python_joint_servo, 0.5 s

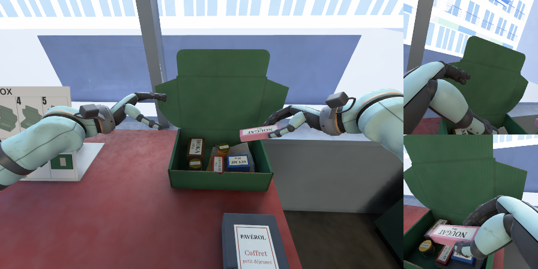R joints 58 64 -20 109 97 -67 86, 584 -155 1014, 1 78 -62, 100 -3 -2, 25, tips 12 17 104, 18 56 105, 4 56 105. L joints 59 67 -31 109 83 -25 75, 604 121 1051, 14 -93 -35, -96 -3 -28, 81, tips 13 10 103, 17 -90 104, 3 -90 105. Torso joints 157. Base. Head 2 24. Camera 215 3 1281, 79 3 -62, 3 -100 -1
right.servo_j([1.013, 1.113, -0.352, 1.897, 1.699, -1.169, 1.505])
right.gripper.move(0.025)
right.move_thumb(0.012, 0.017, 0.104)
right.move_index(0.018, 0.056, 0.105)
right.move_middle(0.004, 0.056, 0.105)
left.servo_j([1.029, 1.163, -0.545, 1.896, 1.445, -0.440, 1.305])
left.gripper.move(0.081)
left.move_thumb(0.013, 0.010, 0.103)
left.move_index(0.017, -0.090, 0.104)
left.move_middle(0.003, -0.090, 0.105)
torso.move(0.157)
base.move(0.000, 0.000, 0.000)
head.move(0.034, 0.418)

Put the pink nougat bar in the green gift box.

right.servo_j([1.188, 0.851, -0.491, 1.647, 1.627, -1.147, 1.385])
right.gripper.move(0.011)
right.move_thumb(0.013, 0.026, 0.103)
right.move_index(0.018, 0.050, 0.104)
right.move_middle(0.004, 0.052, 0.104)
left.servo_j([0.865, 1.197, -0.487, 1.793, 1.631, -0.234, 1.205])
left.move_index(0.017, -0.089, 0.104)
head.move(0.036, 0.419)
